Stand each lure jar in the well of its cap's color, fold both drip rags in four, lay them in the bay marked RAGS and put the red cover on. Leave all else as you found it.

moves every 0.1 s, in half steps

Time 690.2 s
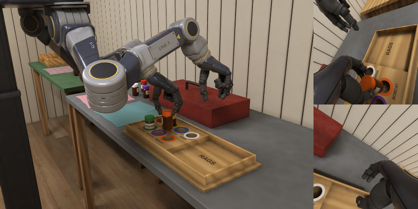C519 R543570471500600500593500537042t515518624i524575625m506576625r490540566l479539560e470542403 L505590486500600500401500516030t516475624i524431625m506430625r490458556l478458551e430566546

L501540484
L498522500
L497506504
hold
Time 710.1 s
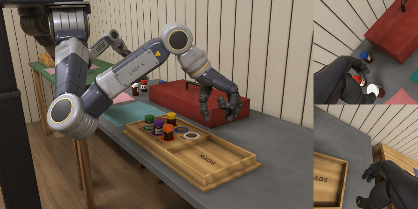C519 R537570425500600500598500518042t515518624i524576625m506576625r490540566l479539560e448562408 L465589647500600500405500469046t515484624i524423626m506423625r490460566l478461560e396574590

L492542529
L496530507
L498514500
L498502500500500500500
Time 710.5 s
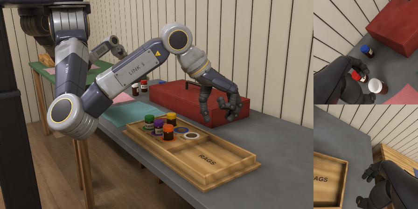C519 R537570425500600500598500518042t515518624i524576625m506576625r490540566l479539560e448562408 L464596651500600500405500467046t515484624i524423626m506423625r490460566l478461560e396575589

hold
hold
hold
L498518498
L499536496
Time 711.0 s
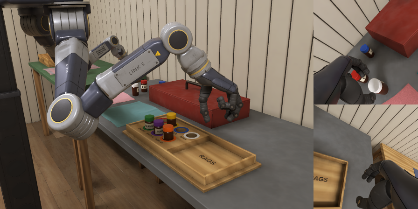C519 R537570425500600500598500518042t515518624i524576625m506576625r490540566l479539560e448562408 L464597651500600500405500467046t515484624i524423626m506423625r490460566l478461560e395575589

L499538496
L498532500
L498520500
L498506500
